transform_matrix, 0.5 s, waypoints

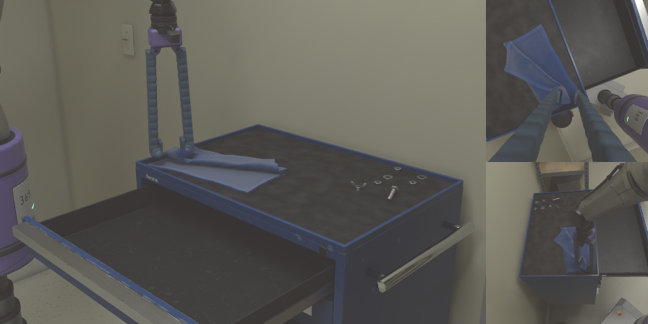R 537 7 1006, 0 1 -100, -96 -28 0, 48. Camera 751 -1533 1530, -2 94 -35, 100 1 -2
matrix: 0.283 -0.959 -0.001 0.537 -0.959 -0.283 0.011 0.007 -0.011 -0.003 -1.000 1.006; gripper: 0.048

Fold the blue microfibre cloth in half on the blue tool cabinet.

matrix: 0.281 -0.960 -0.001 0.538 -0.960 -0.281 0.009 0.008 -0.009 -0.001 -1.000 1.035; gripper: 0.060
